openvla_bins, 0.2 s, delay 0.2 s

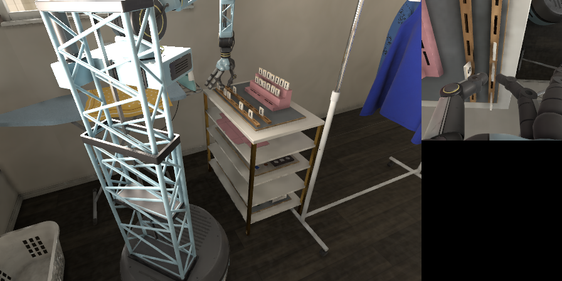R 100 -368 1596, 5 82 56, -93 24 -28, 15, tips 0 -20 176, 30 125 157, 0 18 178, -30 125 157. Base. Camera 709, -4 -82 -57

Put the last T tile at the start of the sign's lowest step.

128 128 128 128 128 128 26 128 128 128 128 128 128 128 128 128 128 128 128 128 128 128
